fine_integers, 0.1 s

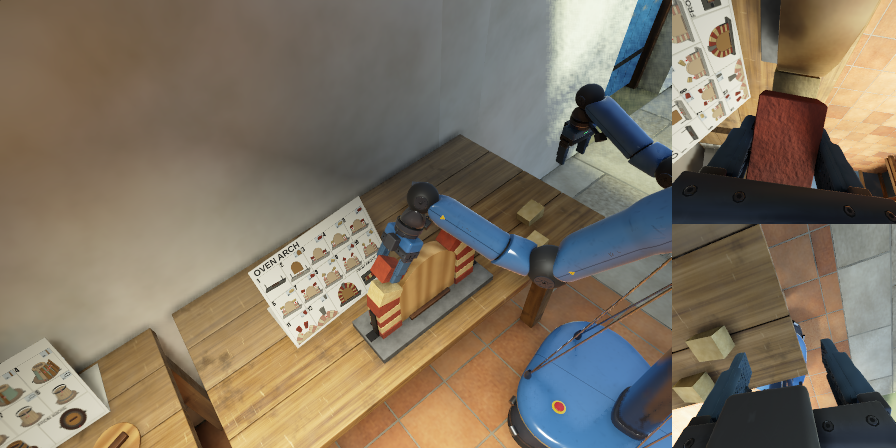R 436 -345 180, 0 0 -100, -34 -94 0, 78. L 582 447 290, 13 52 -84, -97 25 0, 59. Base. Camera 144 890 1194, 54 -39 -74, -72 -68 -16
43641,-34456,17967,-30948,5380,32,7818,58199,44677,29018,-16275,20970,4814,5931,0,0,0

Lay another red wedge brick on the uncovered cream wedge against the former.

43620,-34541,17942,-30942,5379,33,7818,57518,45129,28281,-16672,20674,4879,4231,3,-1,1
